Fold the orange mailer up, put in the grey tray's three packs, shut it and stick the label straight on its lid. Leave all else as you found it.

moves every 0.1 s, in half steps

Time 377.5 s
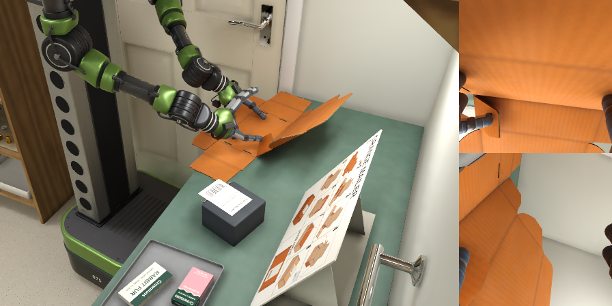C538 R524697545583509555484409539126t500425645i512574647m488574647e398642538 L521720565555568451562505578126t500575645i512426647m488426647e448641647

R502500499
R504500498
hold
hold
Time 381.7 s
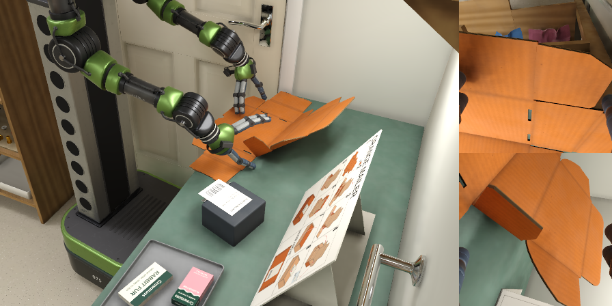C538 R525704521589531532521407531126t500425645i512574647m488574647e403642536 L525720598524592469560511579126t500575645i512426647m488426647e433639647

R478502511 L503500483
R479502502t500494497 L498500479500502500500
R479502488503502501500 L493498477
R477504476 L488498470500502500500
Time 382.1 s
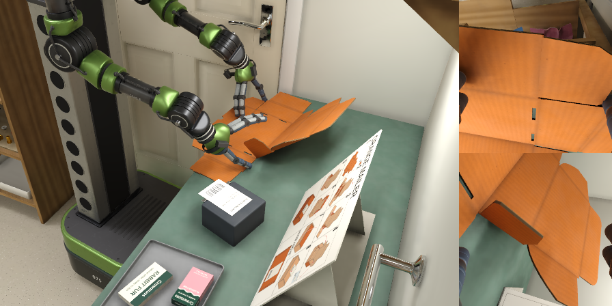C538 R522704520589531532521407531126t500425646i512574647m488574647e400642537 L525720594524592469561511579126t500575645i512426647m488426647e436639647

R472504467500504500500 L485498465500504500500
R470502461500504500500 L482498460500504500500
R466502459500504500500 L480500456500504500500t500499501
R464502455500506500500t500493497 L480500454500504500500
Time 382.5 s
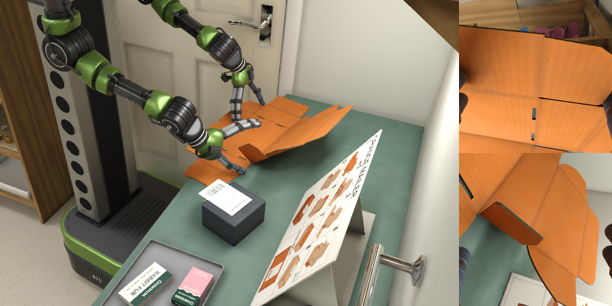C538 R518704514590531530522407530126t500425646i512574647m488574647e398642538 L522720587523592469562511578126t500576645i512426647m488426647e439639647

R463502453 L479500453500506500500
R463502452501506502500 L480498450500506500500
R462502450 L479498448498506501500
R462504450500506500500 L479498448498506501500
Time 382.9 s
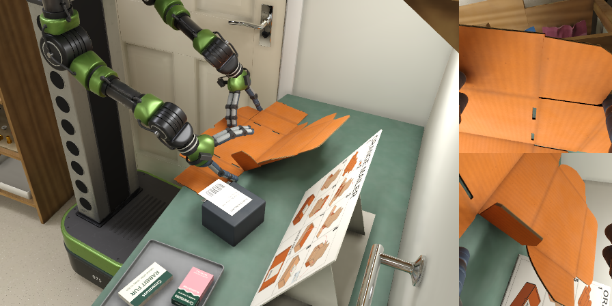C538 R512704505591531528523407529126t500425646i512574647m488574647e397642539 L519720578522592468565511576126t500576645i512426647m488426647e443640647

R463504452 L477498449t500498501
R463504453500506500500 L478498451500506500500
R464502455 L481498449
R467502456501504502500 L483502453498506501500t500494502
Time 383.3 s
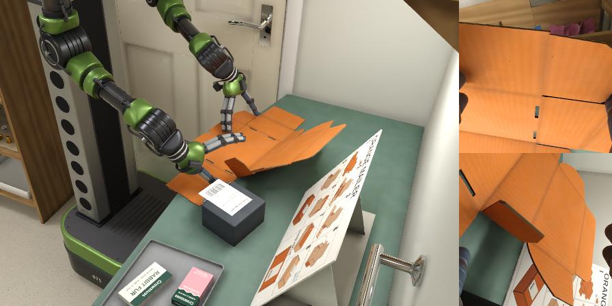C538 R507704498592531525523407529126t500425646i512574647m488574647e396642539 L515720571522592468566510574126t500578644i512426647m488426647e447641644

R471502459498504501500t500493496 L483504457499506503500
R476502465498504501500 L484504463499506503500t500493502
R478502473500504500500 L487502469
R484502481t500492497 L490504480t500492503
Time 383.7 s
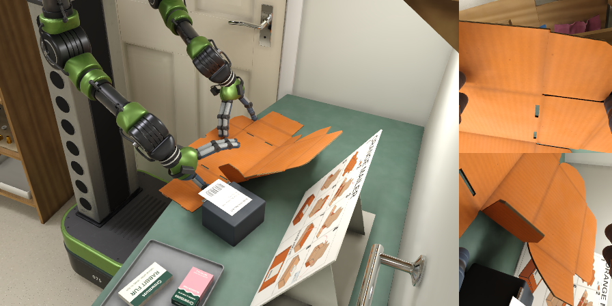C538 R502704491592531523524407528126t500425645i512574647m488574647e396642539 L513720563522592468568509573126t500577644i512426647m488426647e450641641

Lt500493503
hold
Lt500493503
Rt500492496 Lt500492504
R497502499 L498502501
R503490496t500492495 L497490508
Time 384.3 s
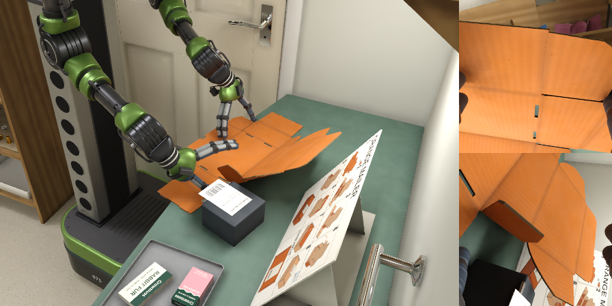C538 R502704490592531523524407528126t500425646i512574647m488574647e396642539 L513720563522592468568509573126t500576645i512426647m488426647e450642641

R504478494 L499476516t500492503
R498466496 L502466517
R486460507t500501500 L506460513496500502500t500502499
R464466531t500505503 L518460500489500510500t500506498
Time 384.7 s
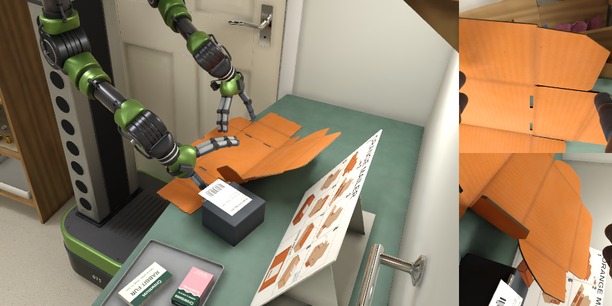C538 R502700489592531523525407528126t500418642i512574647m488574647e395642540 L513716564520592467568511572125t500568648i512426647m488426647e448641644

R447476555t500506504 L533460490480498519500
R443486575503498501500t500505503 L548462480471498528500t500504498
R452488584505496502500 L557462476469498531500
R485490583514490506500 L561464474467498532500
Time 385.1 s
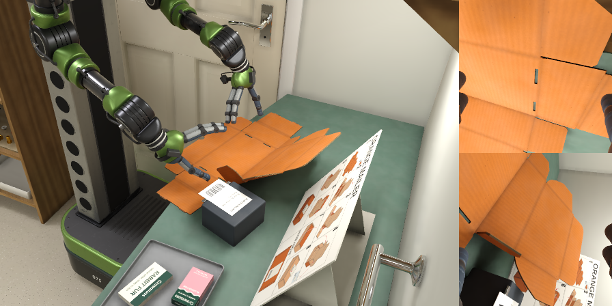C538 R493696501592532524525407527126t500424645i512574647m488574647e385641549 L520708562508588454565531570126t500575646i512426647m488426647e448642640

R519490578524486513500 L562466476467496532500
R552492568530482516500 L563470478465496533500
R572494560534480519500 L564474477465496533500
R586500551536478518500 L565478479465498533500
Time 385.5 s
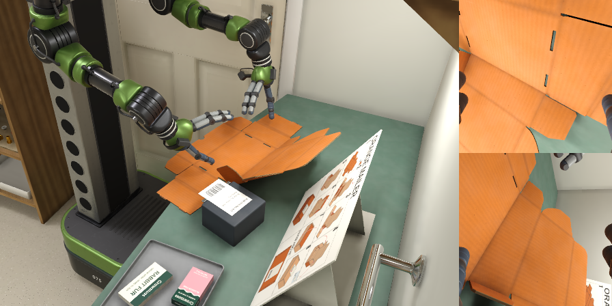C538 R499695513586535537532406515126t500425646i512574647m488574647e388641545 L530703557492577436554557562126t500575645i512426647m488426647e455642632

R593506548536478518500 L566482481465498533500
R596516541536478518500 L567486482465498533500
R599524538534478519500 L567488482467496532500
R599532533534478519500 L568492484467496532500
